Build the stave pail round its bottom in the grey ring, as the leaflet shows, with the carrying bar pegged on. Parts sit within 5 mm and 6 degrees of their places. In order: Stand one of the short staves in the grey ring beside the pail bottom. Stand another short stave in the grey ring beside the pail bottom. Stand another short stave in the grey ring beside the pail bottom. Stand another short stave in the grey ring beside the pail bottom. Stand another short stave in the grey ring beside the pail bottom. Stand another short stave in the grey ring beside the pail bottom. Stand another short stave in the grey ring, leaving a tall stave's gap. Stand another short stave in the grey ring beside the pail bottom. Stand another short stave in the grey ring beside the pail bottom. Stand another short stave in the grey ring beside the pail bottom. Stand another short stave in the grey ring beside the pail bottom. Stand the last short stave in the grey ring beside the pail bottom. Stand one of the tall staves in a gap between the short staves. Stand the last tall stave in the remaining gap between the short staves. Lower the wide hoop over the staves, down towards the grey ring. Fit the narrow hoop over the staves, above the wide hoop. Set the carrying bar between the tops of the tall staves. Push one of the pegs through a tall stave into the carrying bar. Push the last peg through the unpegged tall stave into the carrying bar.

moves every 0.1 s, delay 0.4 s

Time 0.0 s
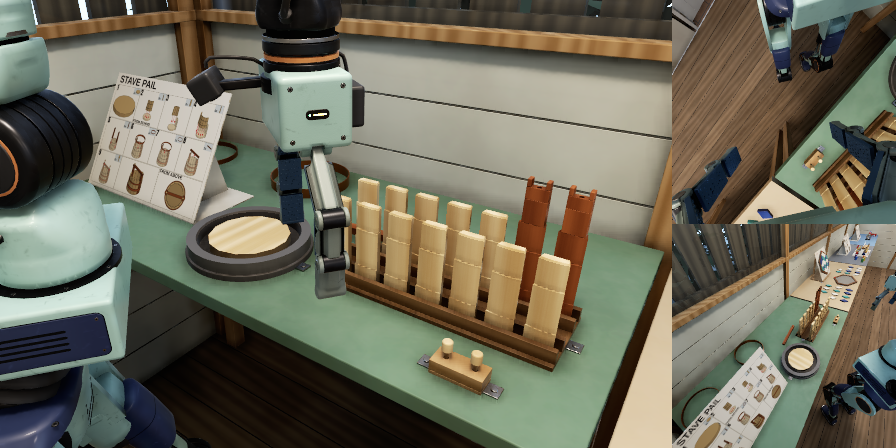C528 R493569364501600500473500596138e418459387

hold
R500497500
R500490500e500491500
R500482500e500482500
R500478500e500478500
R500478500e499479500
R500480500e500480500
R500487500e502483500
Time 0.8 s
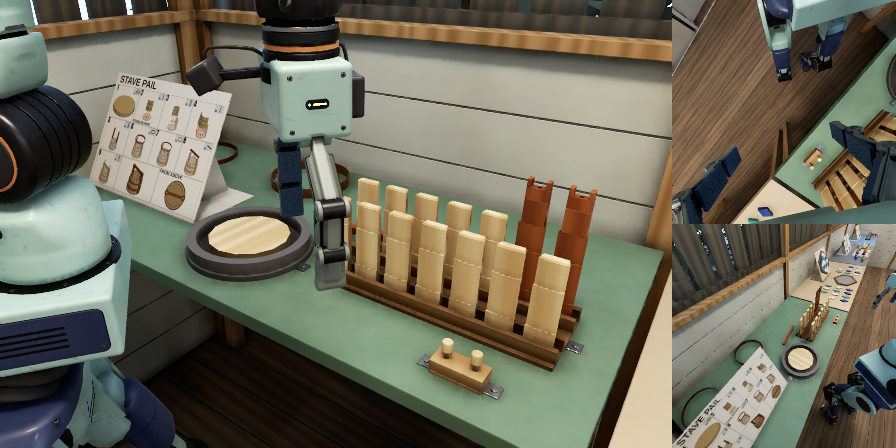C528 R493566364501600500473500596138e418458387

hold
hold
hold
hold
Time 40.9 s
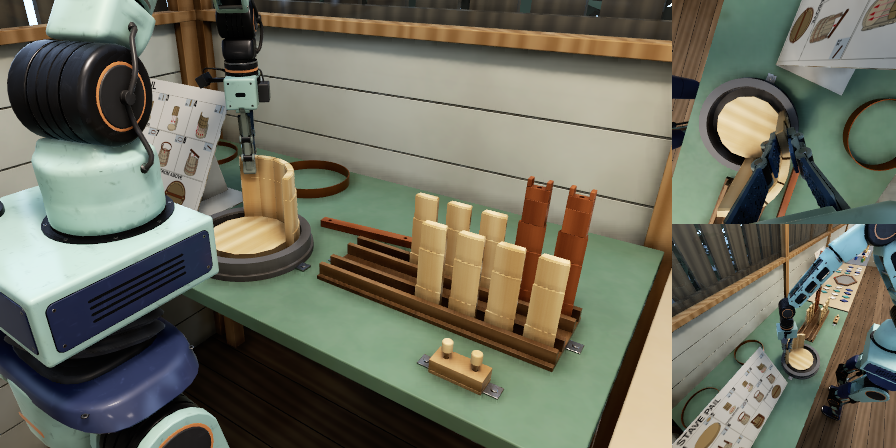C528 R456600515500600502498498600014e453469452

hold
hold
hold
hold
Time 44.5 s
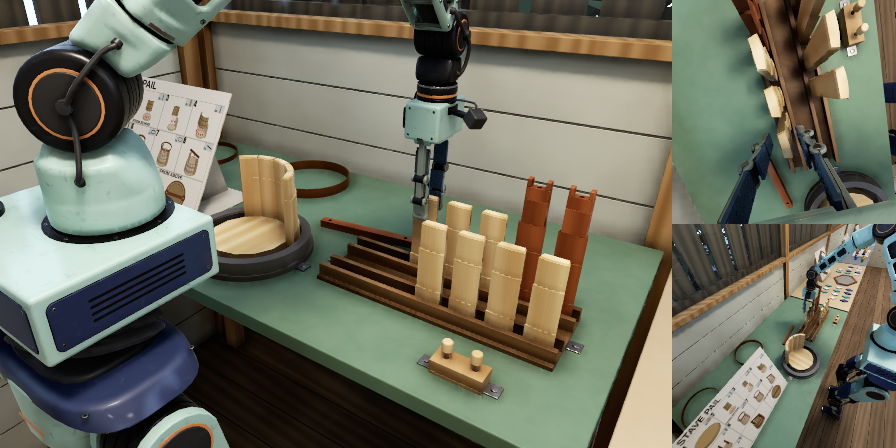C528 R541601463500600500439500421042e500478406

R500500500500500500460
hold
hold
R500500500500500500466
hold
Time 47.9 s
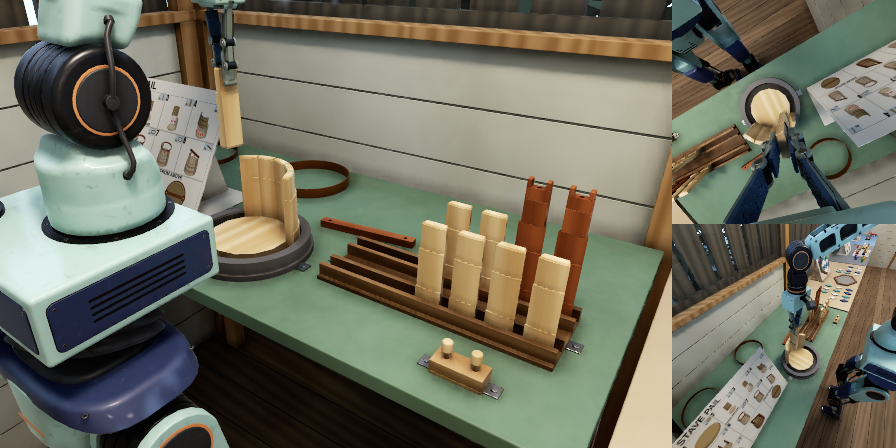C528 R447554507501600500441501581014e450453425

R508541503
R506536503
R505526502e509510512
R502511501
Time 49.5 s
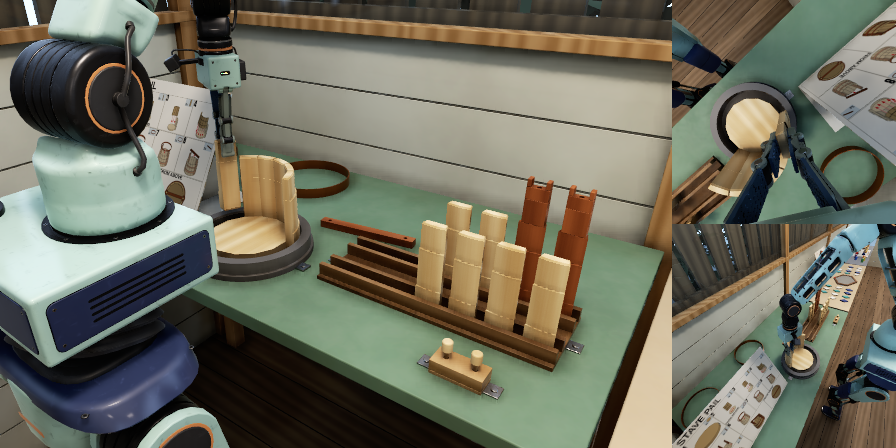C528 R445590512499600501455499589014e457466445

hold
hold
hold
R500501501
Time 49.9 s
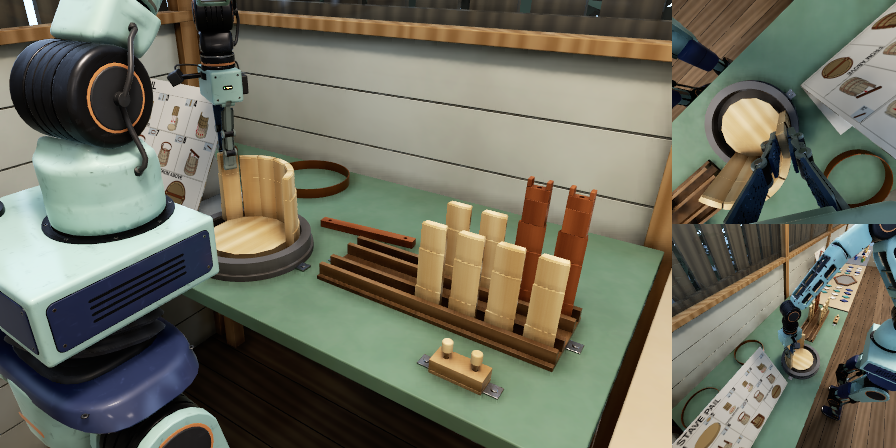C528 R446597512500600500455499589014e458468448

R500503501
hold
hold
hold
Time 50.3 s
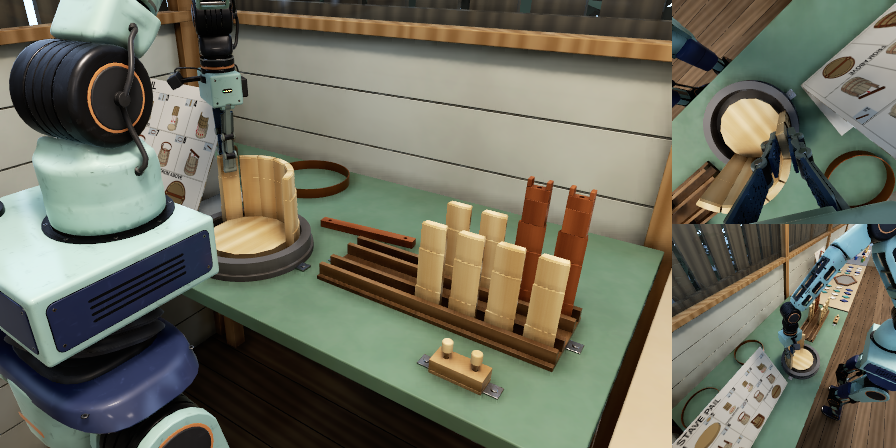C528 R445598512500600500455499589014e458468449

R500502500
R500504500
hold
hold
hold
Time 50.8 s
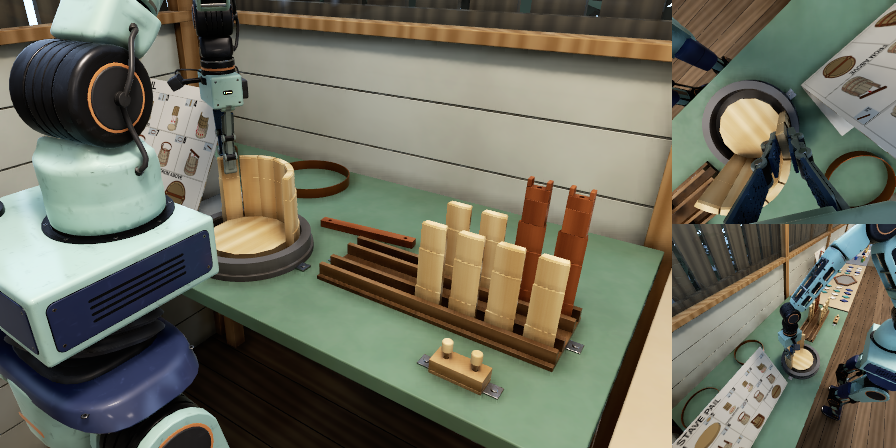C528 R446599512500600500455500589014e458469449

R500502500
R500503500
R500504501
hold
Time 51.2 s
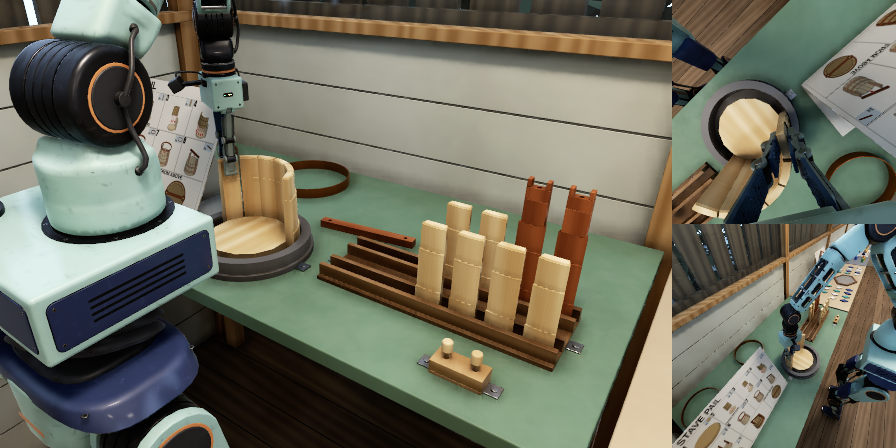C528 R446600512500600501455499589014e458469450

hold
hold
R500504500501500500528
hold
hold
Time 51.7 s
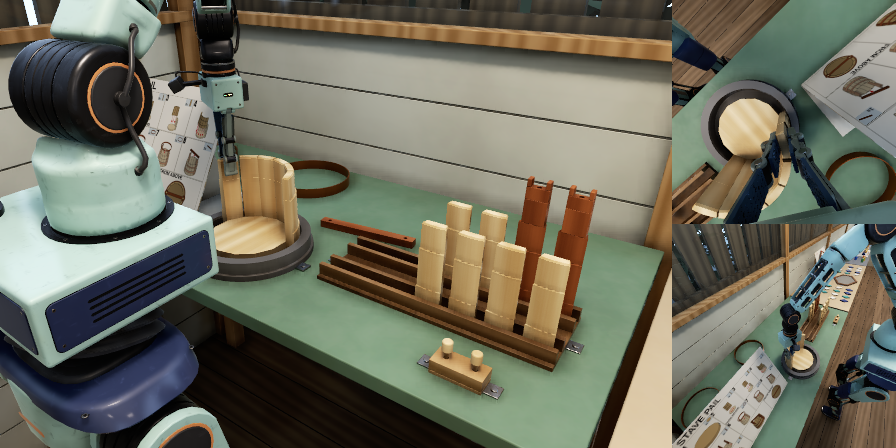C528 R446600512500600500455499589014e458470450

hold
hold
hold
R500491500
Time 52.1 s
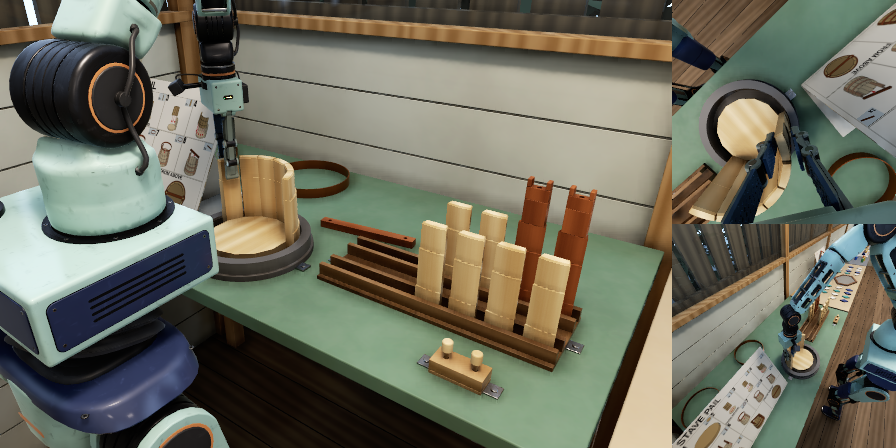C528 R446601512500600501455499589033e458470450

R500475500
R501461499500499500500
R503454498500498500500
R512460491499493500500
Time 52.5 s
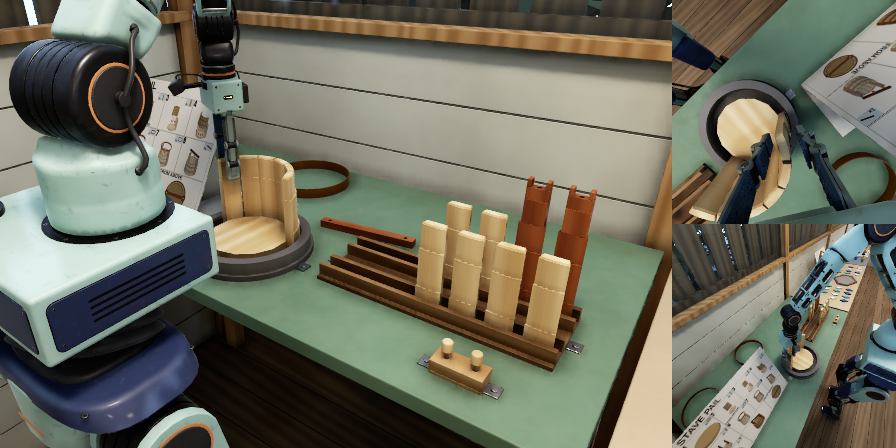C528 R446600512500600501455499589042e458470450

R526472480499485500500e510486470
R539485470499477500500
R547495463500472500500
R549500460500469500500
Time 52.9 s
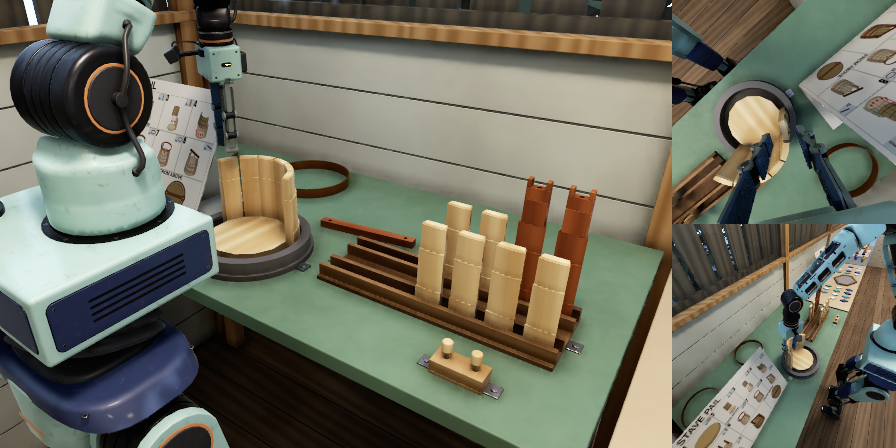C528 R447583511500600502453498588042e456463442

R551501460499468500500
R552502460499468500500
R551502459499469500500
R550501459499468499500e514500471
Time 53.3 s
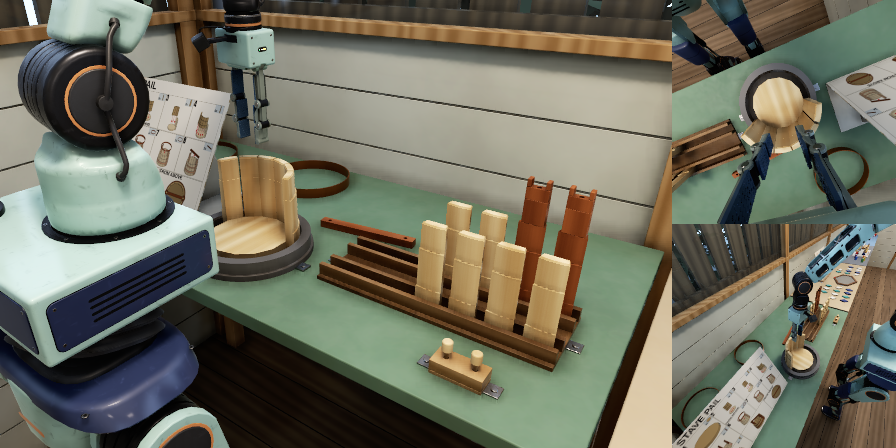C528 R461578500500600502429499570042e460457427

R551501459499468499500
R552502459499468499500
R551502460500469499500
R551502460500469499500
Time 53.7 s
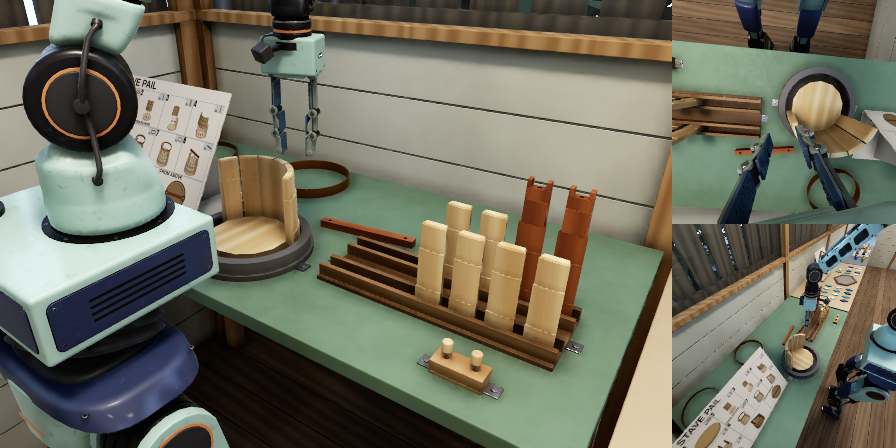C528 R486578479499600501403499524042e466455414

R551501460499468499500
R552501460499468499500e523513470
R552502459499468499500
R547508462500471499500
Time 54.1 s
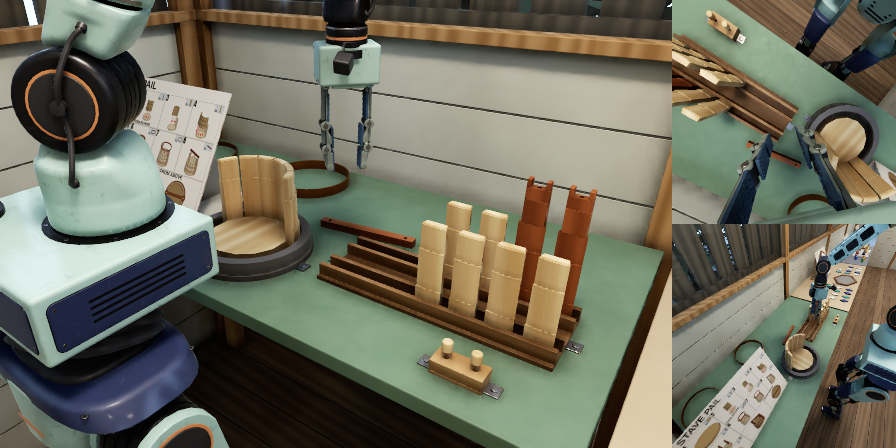C528 R507579461499600501403500477042e472456401

R538517470500476499500
R526527480500484499500
R513535491499492499500
R503537498499497499500
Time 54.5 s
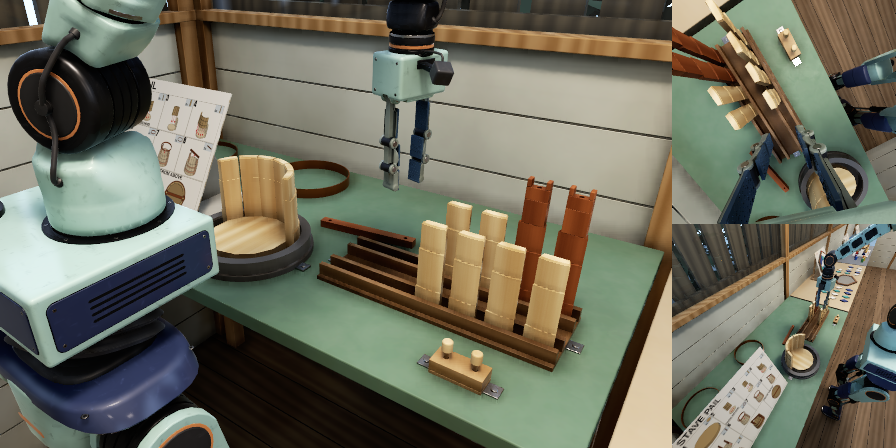C528 R530580443499600500424500435042e481461388

R499535501
R499525501
hold
R499502501
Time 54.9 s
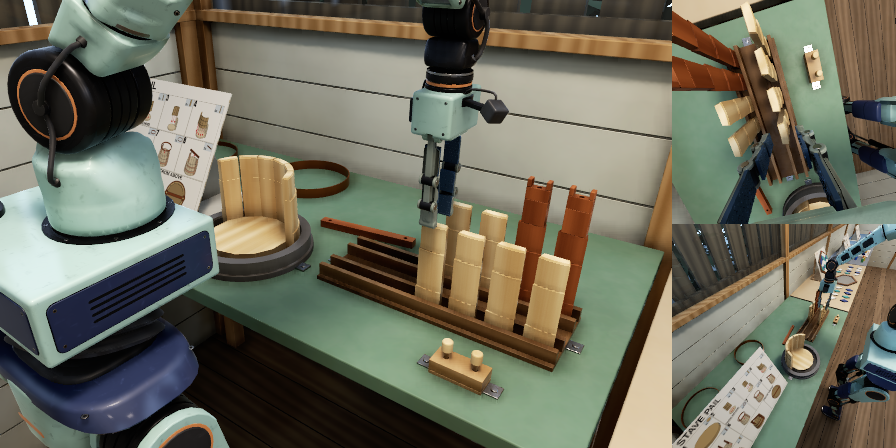C528 R539590435499600500438500421042e492470382

hold
hold
R500500500500500500460
R500500500500500500460
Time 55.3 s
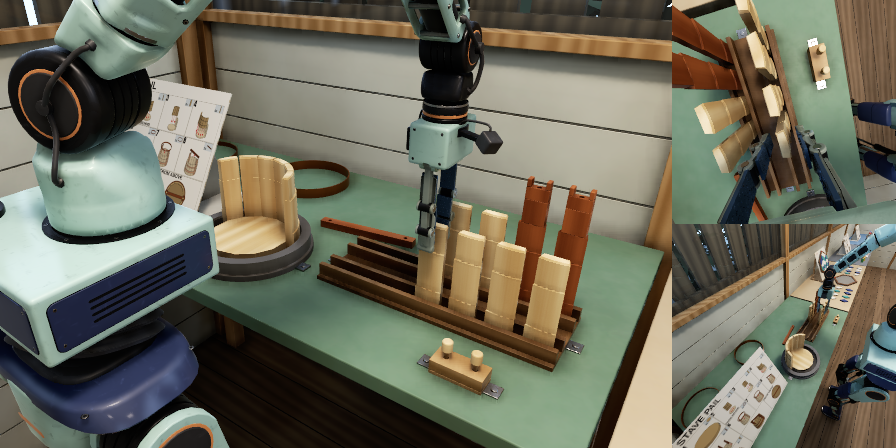C528 R539601435500600500439500421042e497475384

R500500500500500500460
R500500500500500500465
hold
hold
hold
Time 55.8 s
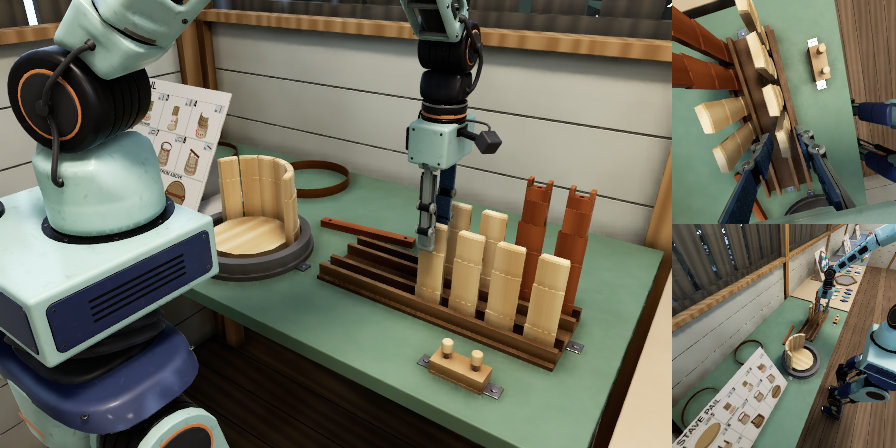C528 R539601435500600500439500421035e496474384

hold
R500490500
R500474500e489490492
R499460500
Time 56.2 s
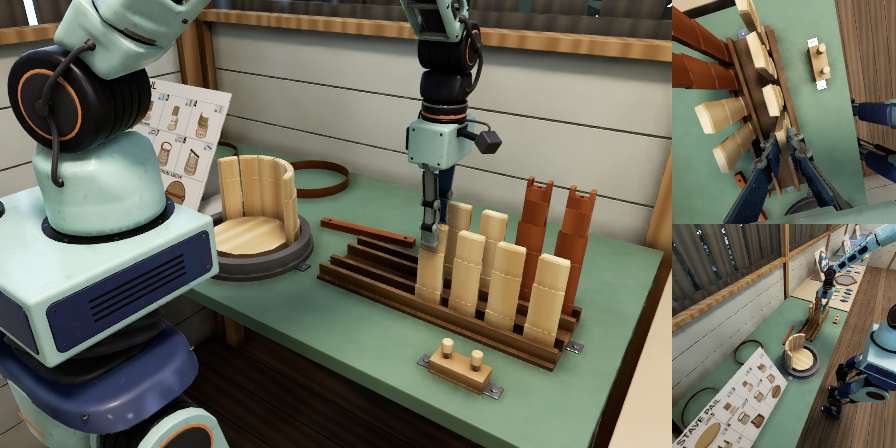C528 R539601435500600500439500421014e496474384

R498453501500501500500
R487458508500504501500
R471471517500509501500
R457486525500513500500
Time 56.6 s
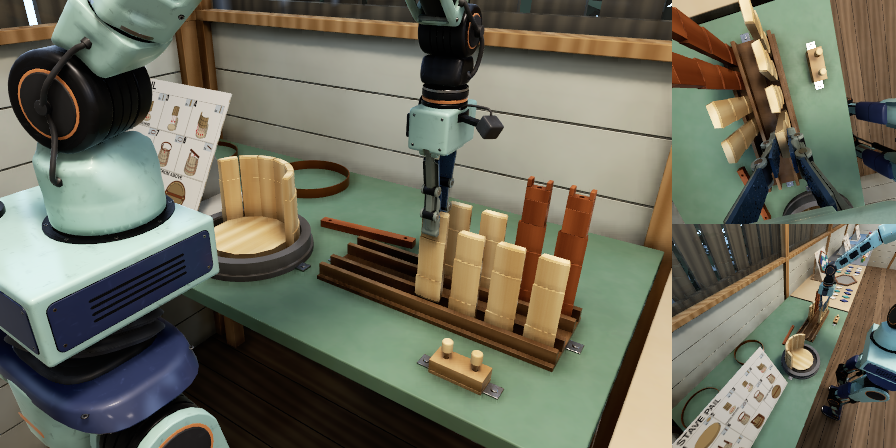C528 R539594435500600500439500421014e494472383

R447496530500516500500
R442501533500517501500
R441503533500517501500e480488523
R441503534500518501500e481491522
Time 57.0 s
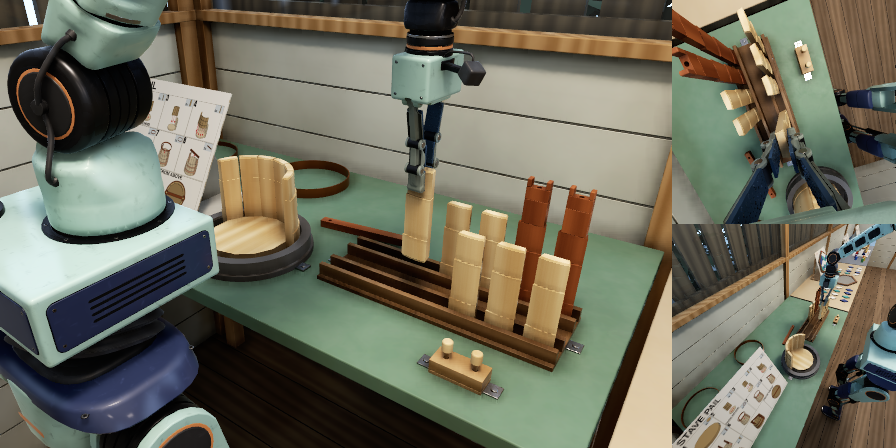C528 R533579439500600500434500425014e483463383

R441503533501518501500
R441504533501518501500
R441503533500517501500
R441503534500517501500
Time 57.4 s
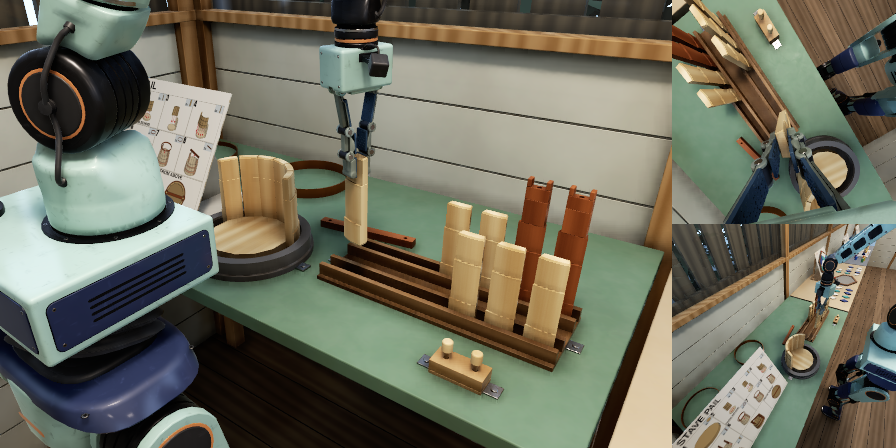C528 R506579455501600499416501447014e472455394

R442503534501518501500
R442504533501518501500
R442504533501518501500e497506530
R442504534500517501500e497508532
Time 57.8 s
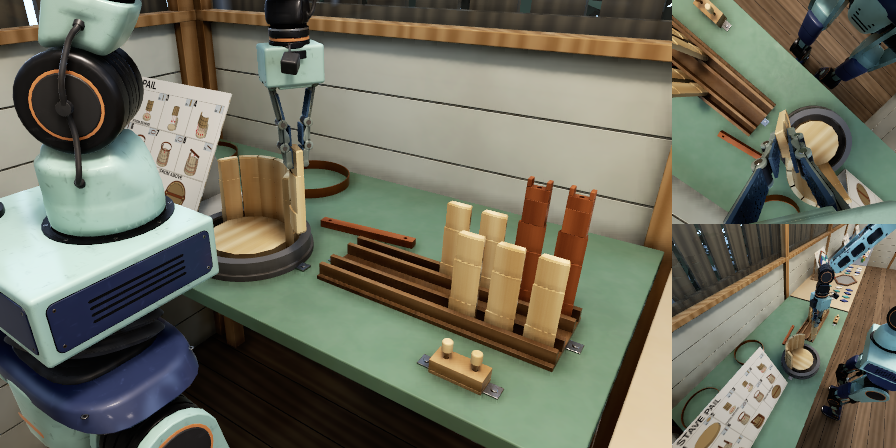C528 R483580468501600500405501468014e463453405

R441503534501518501500e493509535
R447505530501516501500
R458508524501513500500
R473508516501508500500
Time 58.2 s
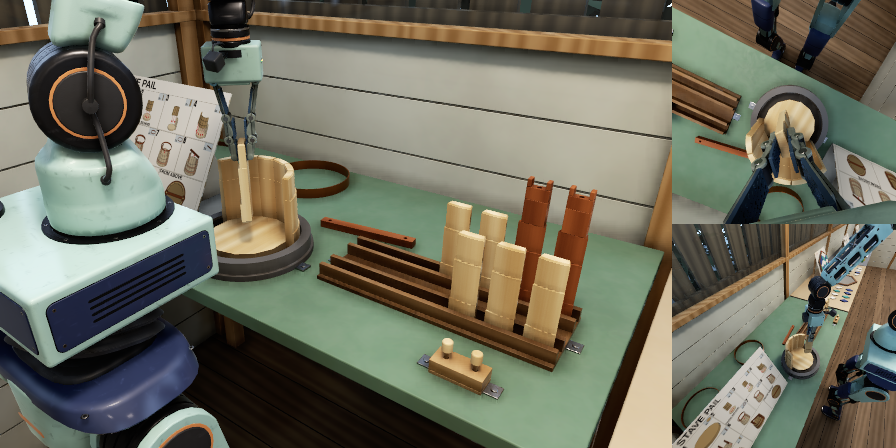C528 R458582483501600500400501494014e460454417

R488504507501504501500
R498500501
hold
hold
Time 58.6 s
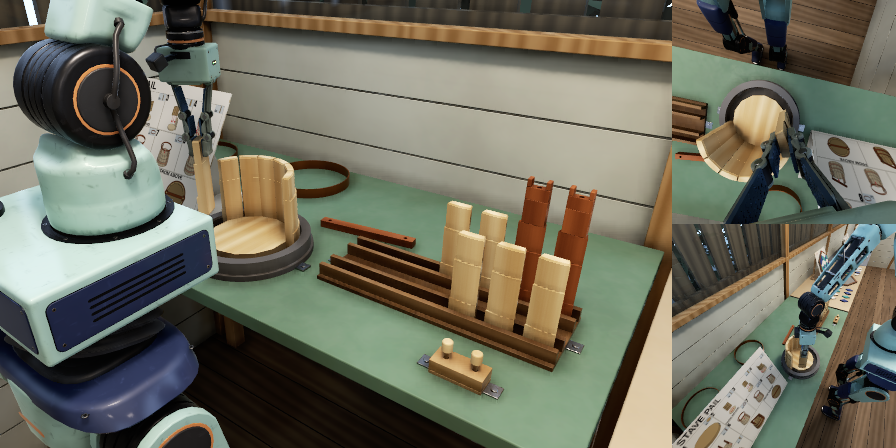C528 R435584497501600500402501519014e456458432

R502508500499500500500
R503516499
R503520499
R501521499
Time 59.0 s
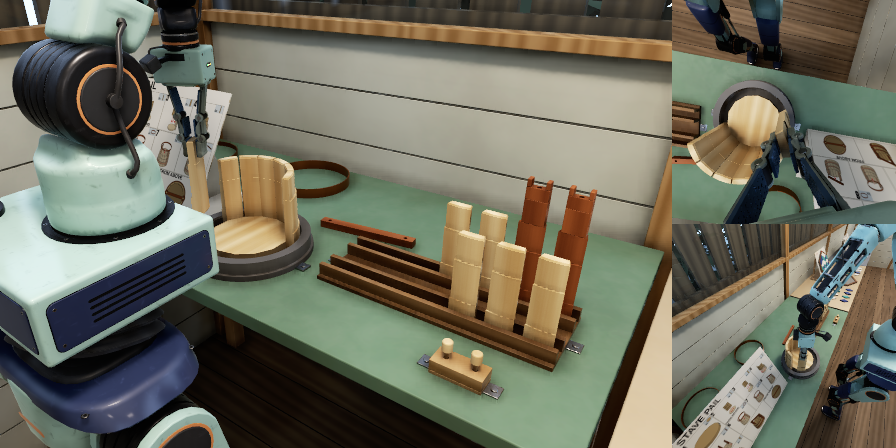C528 R433585498500600501402500521014e456459434

R500520500
R501518500
R501516500
R501513499
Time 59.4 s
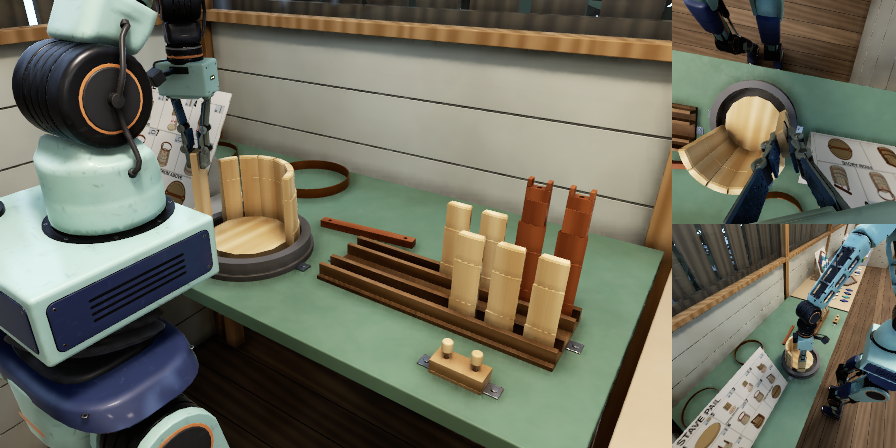C528 R434592497500600499402500521014e457461438

R500508499500499500500
hold
hold
R500502500
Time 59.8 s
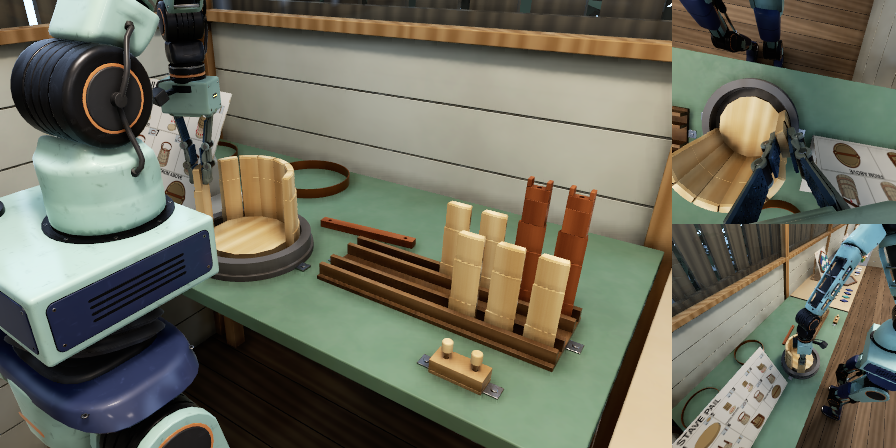C528 R434599498500600500402500521014e458464443

R500502500499500500528
hold
hold
hold
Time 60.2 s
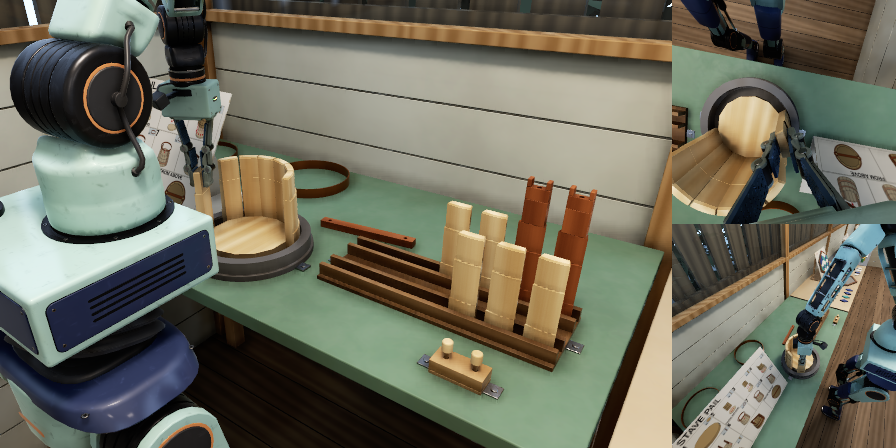C528 R435600497501600500402501520014e458465444

hold
hold
R500497500
R500484500
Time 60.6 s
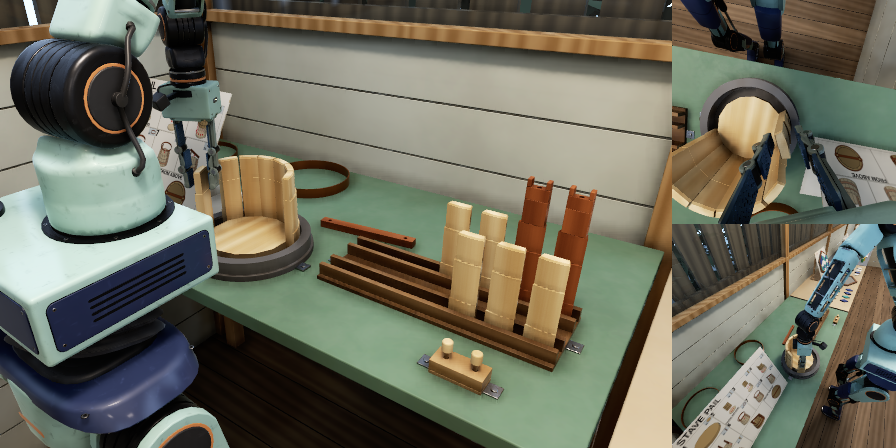C528 R435601497501600499402501520042e458466445

R501470500e501487479
R502459500e499484473
R505456499500499500500e497483470
R516462495500496500500
R530473489500492500500
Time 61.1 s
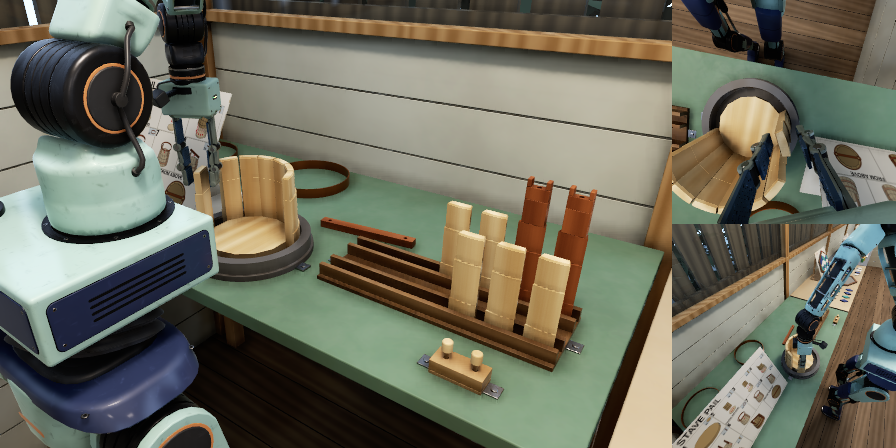C528 R434598497500600499402501520042e457464443

R545486484499488501500
R555497481499485501500
R560502479499484500500
R560502478500484500500
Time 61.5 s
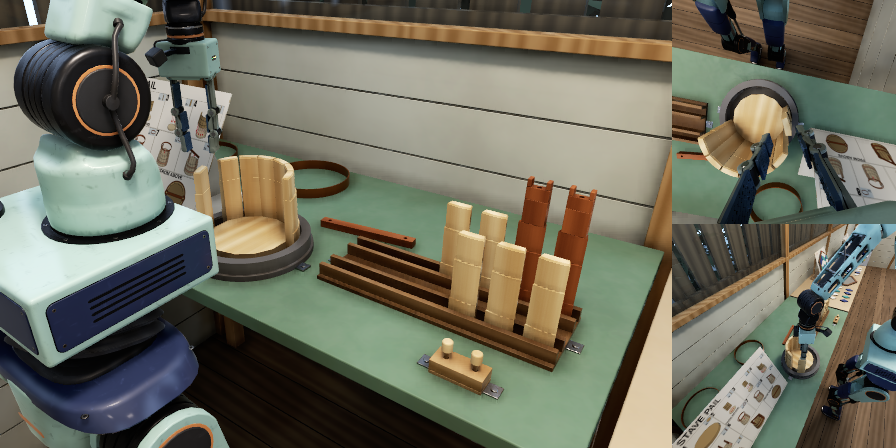C528 R438580496501600500402501518042e456457430

R559502479500484500500
R558502480500484499500e521504482
R559502480500484499500
R560502479500484499500
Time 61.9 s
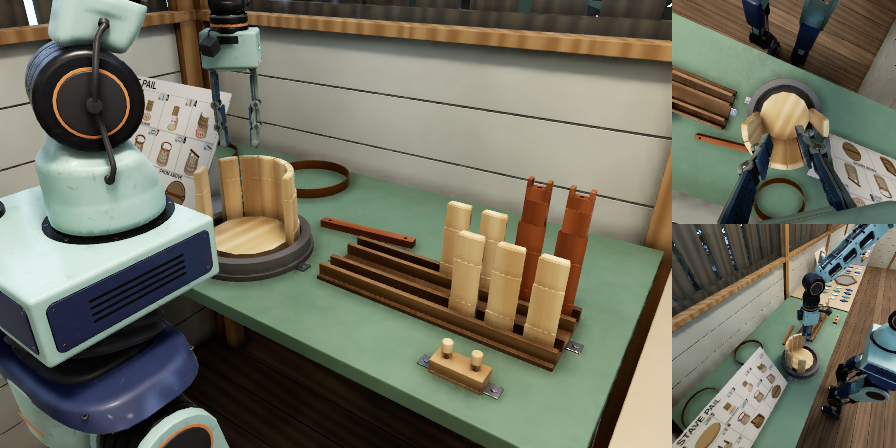C528 R460577488500600500400500497042e461454419

R560503478500484499500
R558502480500484499500
R558502480500484499500
R559502479499484499500e528517483
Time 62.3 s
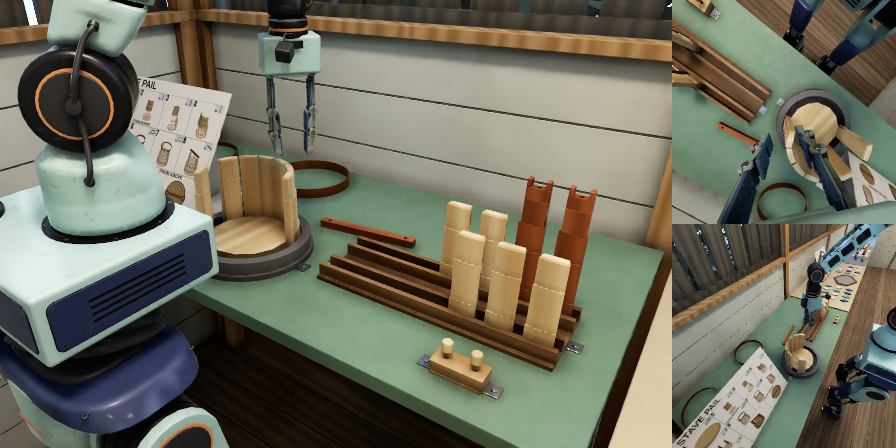C528 R482578480500600500403500476042e470456410

R559502479500484499500
R559502480500484499500
R559503480500485499500
R557505480500485500500
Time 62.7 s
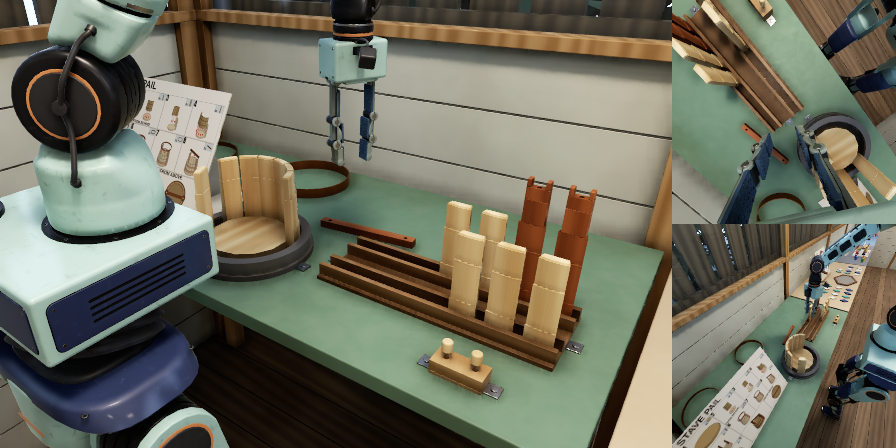C528 R511579469499600500413500450042e480461402

R548514483500487499500
R536524487500490499500
R519532494500494499500
R507535498e515518501
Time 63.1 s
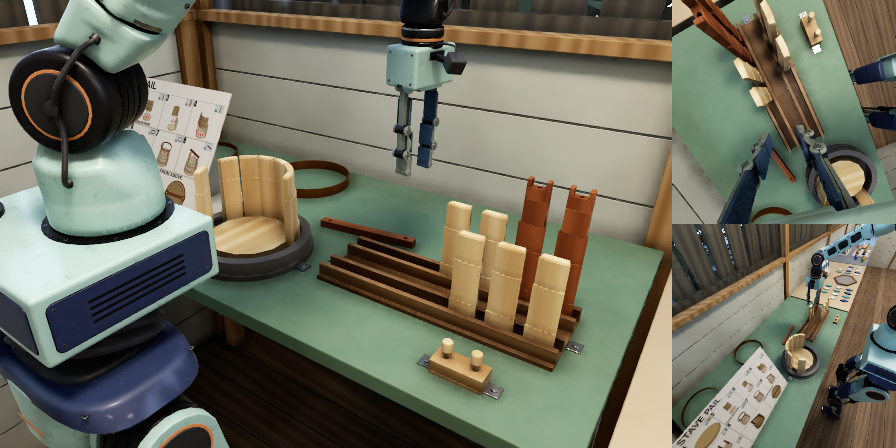C528 R536580459499600500427500431042e493470395

R500534501e512515502
R499529501
R499517501
hold
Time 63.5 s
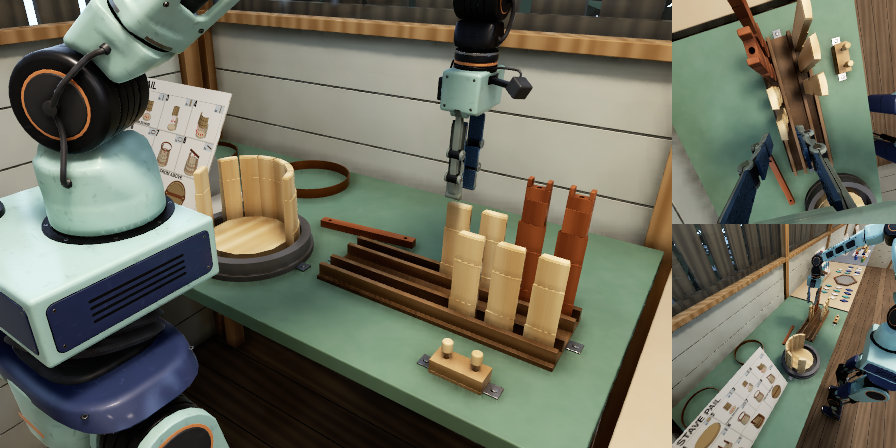C528 R552589453499600500439499421042e503481393

R500500500
hold
R500500500500500500460
R500500500500500500460
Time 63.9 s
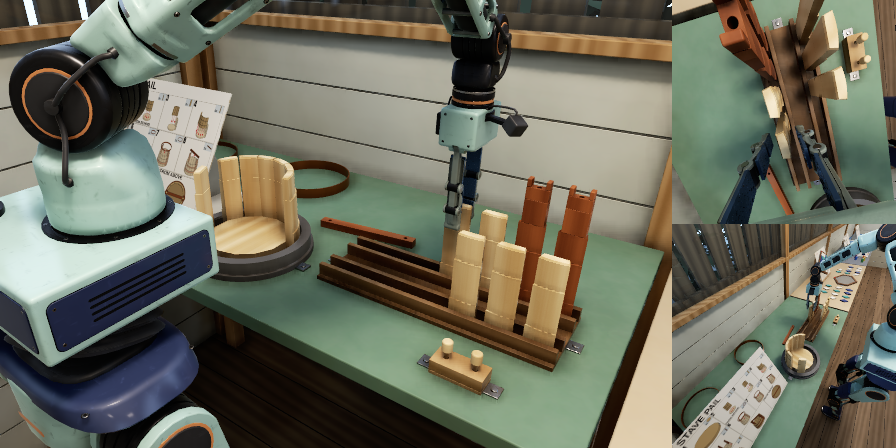C528 R553601453499600500439499421042e507486394

R500500500500500500460
R500500500
hold
hold
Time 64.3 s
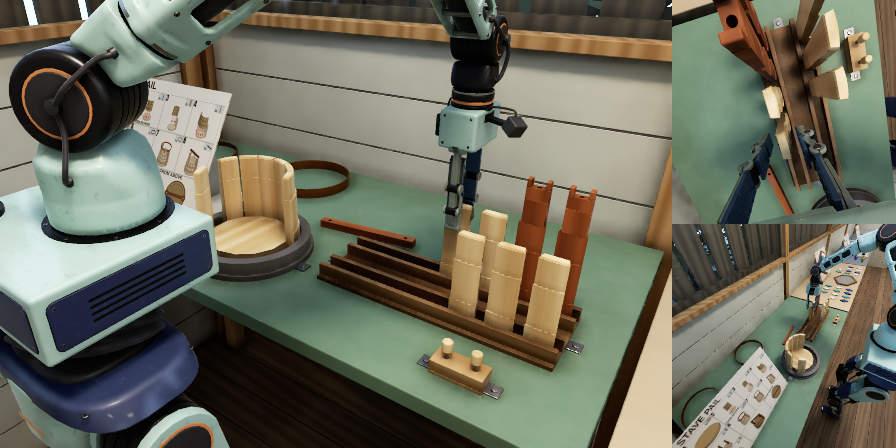C528 R553601453500600500439500421040e507486394

R500497500
R500484500
R500469500
R498459500
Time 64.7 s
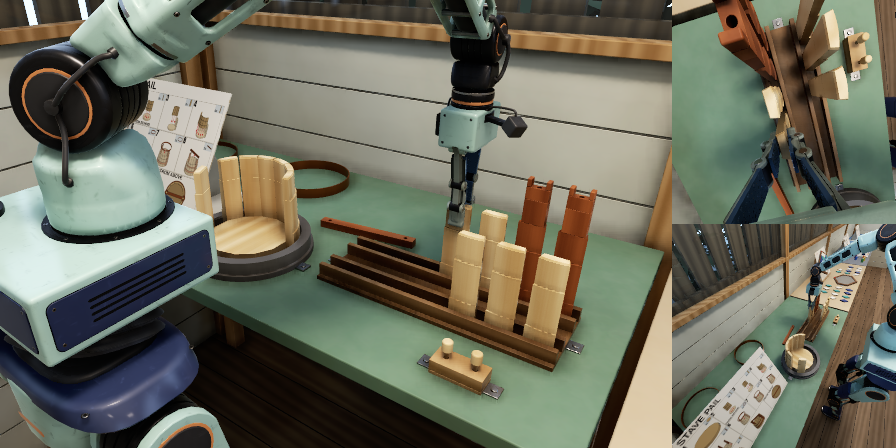C528 R553601453500600500439500421014e507486394

R494457501500501500500
R481465505500503500500
R466476507500506501500
R452489510500508501500e476477502
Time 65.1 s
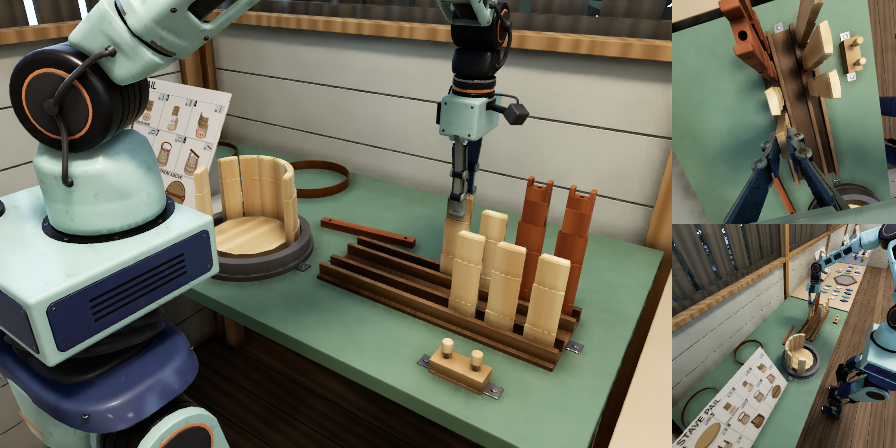C528 R553594453500600500439500421014e504483393

R443498512500509500500e475478505
R439502513499510500500
R438503513500510501500
R440502512500510501500
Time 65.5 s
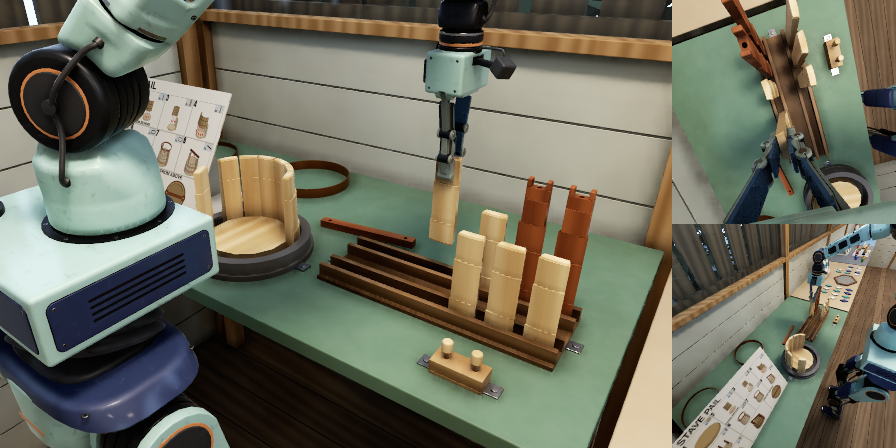C528 R544579455500600500435501424014e495472392

R440502512500510501500
R439502513500510501500
R440502513500509501500
R440502512500509501500
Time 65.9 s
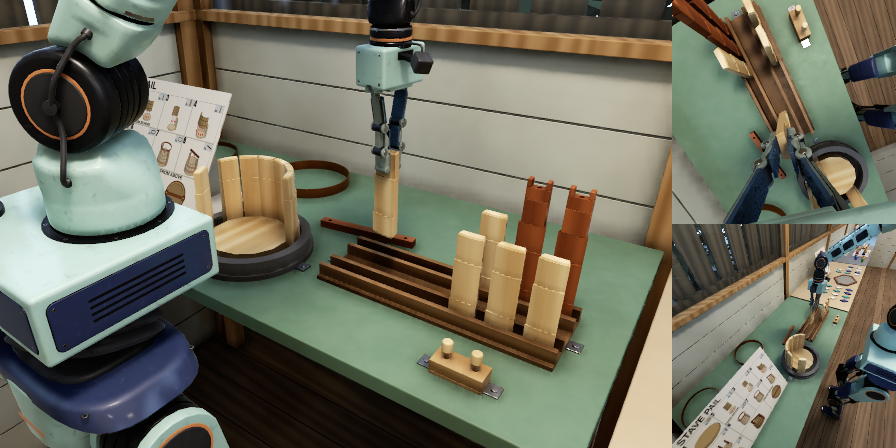C528 R522579460501600500426501433014e483462396

R439502512500510501500e479492512
R439502513500510501500e481494512
R440503513500510502500
R440503513500510501500
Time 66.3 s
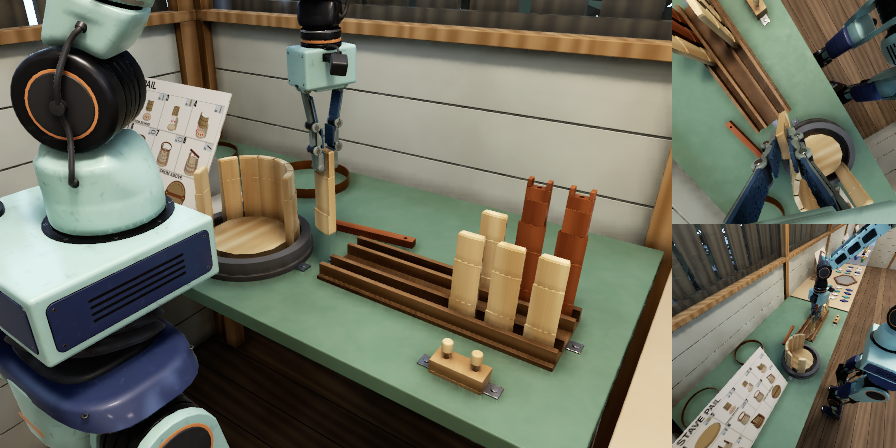C528 R493581467501600500416501446014e470455403

R440502513501510501500
R440503515501509501500
R444504517500508501500
R458506521500506501500
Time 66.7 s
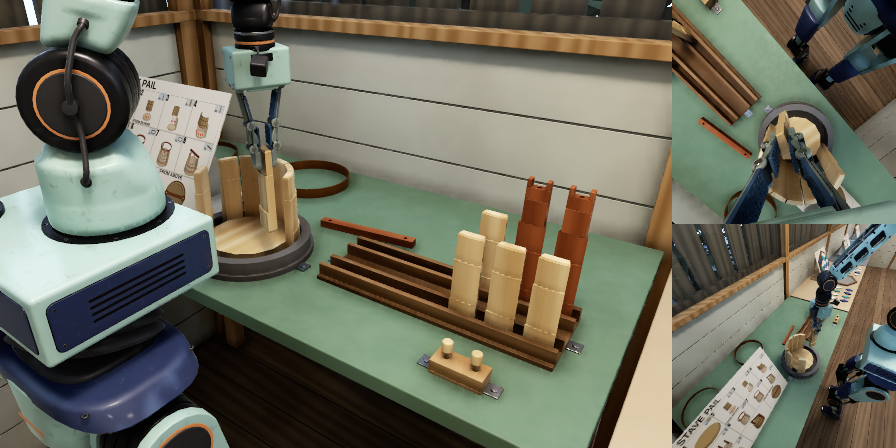C528 R470582472501600500409501458014e460452409

R474507522500504501500
R488505515
hold
hold
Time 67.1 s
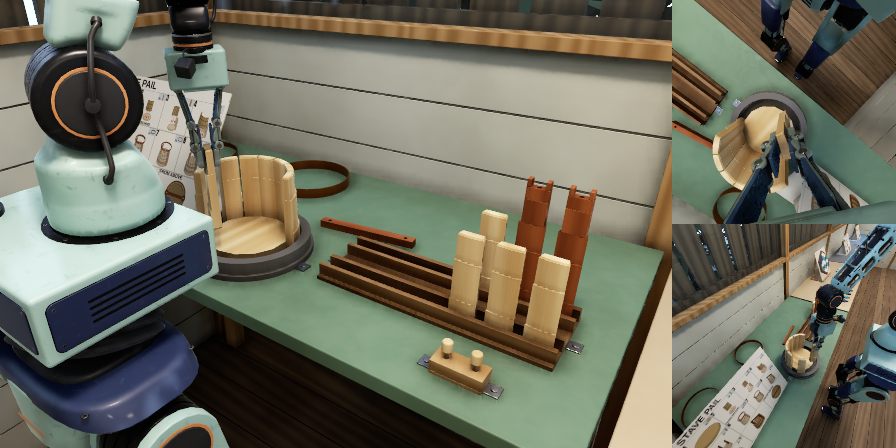C528 R444583478501600500404501471014e454452418

R500500499
R500501500
R500508502
R501515503500500501500
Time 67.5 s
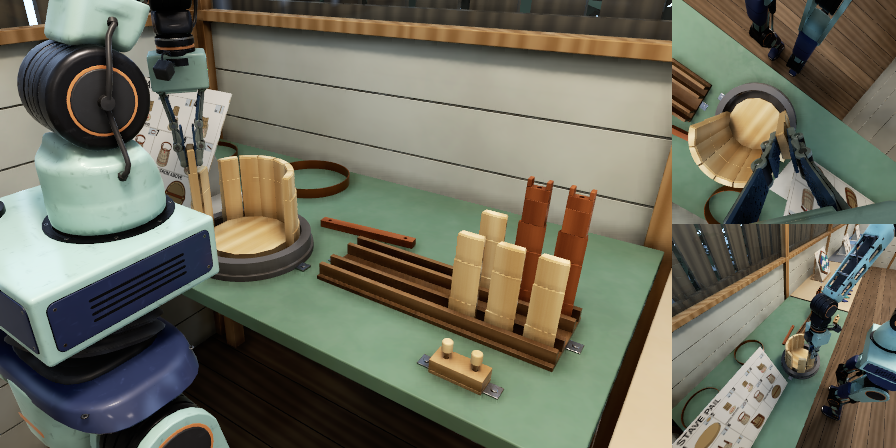C528 R434585486501600499403500476014e456455426

R501520502
R500521500e508510516
R500520500
R500518501
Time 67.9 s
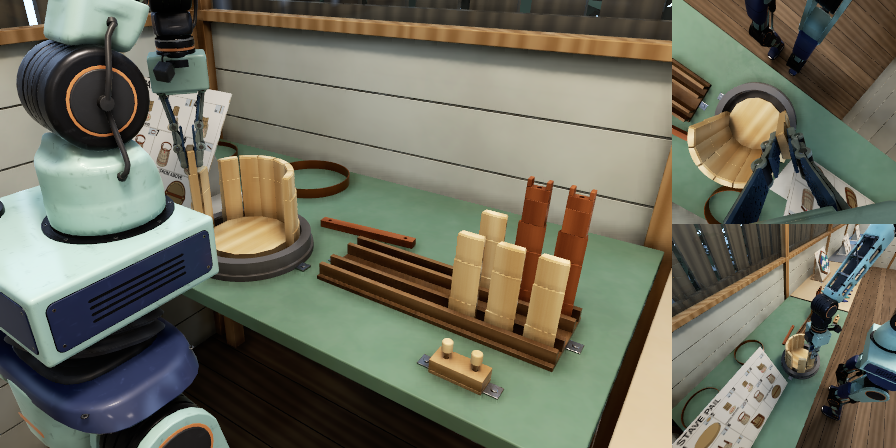C528 R434586486500600500403500476014e456456427

R500516501
R500514500
R500508500
hold
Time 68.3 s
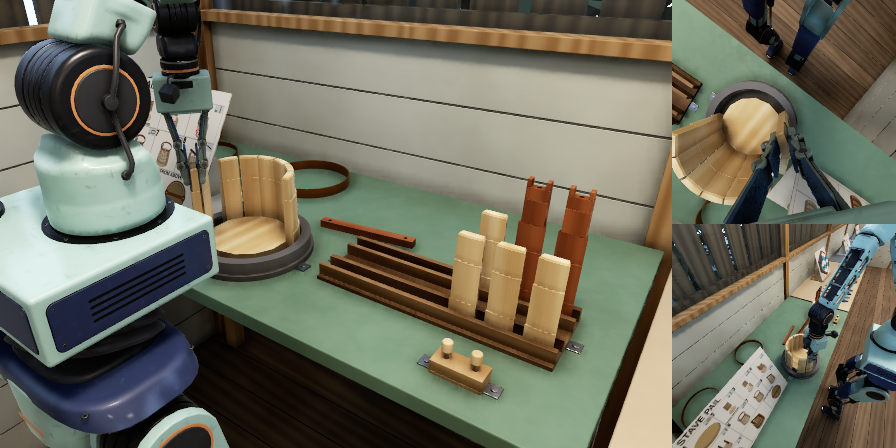C528 R434594486500600500403499476014e459460434

hold
R500503500500500500528
hold
hold
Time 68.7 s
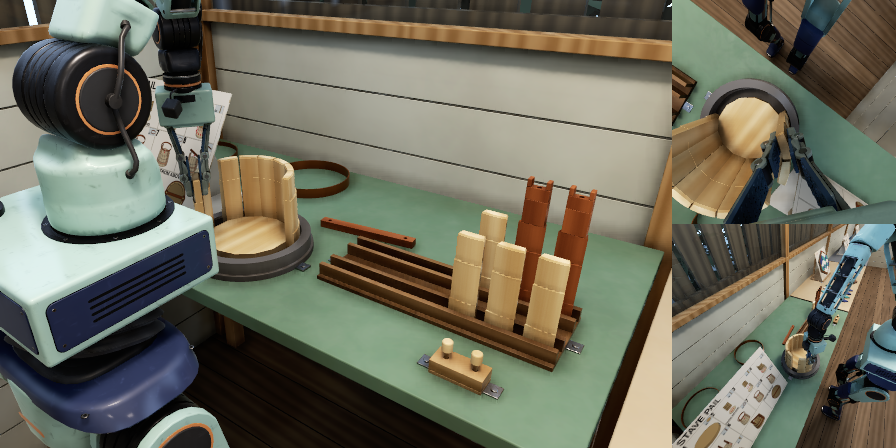C528 R435600487500600500403500476014e460462438

hold
R500499500
hold
R500497500
